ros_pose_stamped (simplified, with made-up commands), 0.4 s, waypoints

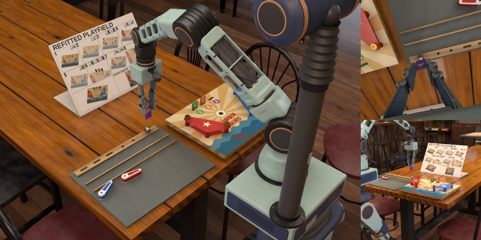R 597 -10 148, 0 0 -100, 2 100 0, 27. Base. Camera -446 907 1154, 55 -57 -61, -72 -69 0
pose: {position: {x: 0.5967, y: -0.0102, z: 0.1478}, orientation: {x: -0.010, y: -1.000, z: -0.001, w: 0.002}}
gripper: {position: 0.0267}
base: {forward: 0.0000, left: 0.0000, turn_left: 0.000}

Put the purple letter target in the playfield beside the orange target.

pose: {position: {x: 0.5848, y: -0.1611, z: 0.1470}, orientation: {x: -0.006, y: -1.000, z: 0.003, w: -0.001}}
gripper: {position: 0.0189}
base: {forward: -0.0001, left: 0.0001, turn_left: 0.000}
